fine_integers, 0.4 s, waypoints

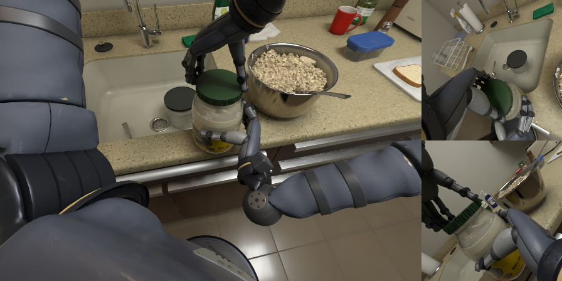R 383 188 1009, 20 98 -10, 98 -19 11, 96, tips 18 -21 119, 22 110 122, 5 108 124, -12 105 123, -28 104 102. L 390 205 1103, 0 -8 -100, 7 -99 8, 90, tips 14 9 124, 20 -96 125, 3 -97 125, -12 -94 121, -28 -92 108. Camera 109 41 1346, 48 31 -82, 55 -83 0
38297,18826,100883,-13872,-12641,-13727,9600,1764,-2120,11900,2156,11031,12180,485,10843,12390,-1191,10485,12276,-2774,10371,10234,38995,20460,110309,30640,1078,-103,9031,1435,879,12401,2008,-9583,12545,344,-9721,12550,-1248,-9359,12143,-2764,-9229,10795

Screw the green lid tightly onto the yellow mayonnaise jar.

38550,18504,100877,-13940,-12692,-13780,9600,979,-684,12199,2214,9301,12680,513,10143,12493,-1178,9641,12420,-2784,10373,10233,39240,20049,110001,30468,-3938,-256,7659,1450,-2124,12750,1952,-7740,12643,513,-8677,12547,-1133,-8910,12139,-2763,-9231,10794
